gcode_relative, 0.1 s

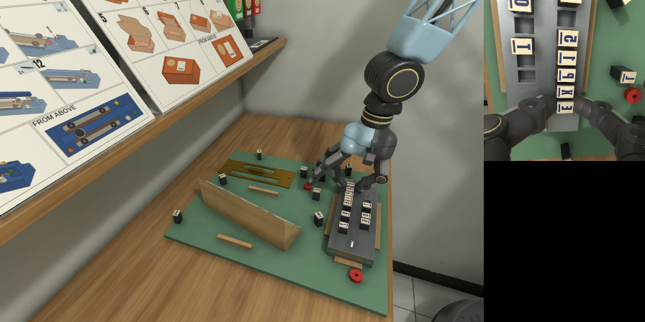R 675 13 67, 12 1 -99, 99 -2 12, 14, tips 0 -20 175, 30 95 176, 0 17 178, -30 95 176. Camera 696 589 511, 37 -74 -56, -91 -40 -8

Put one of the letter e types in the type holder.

G91 G1 X0.0 Y0.0 Z0.0 A0.0 B0.0 C0.0 S15.3
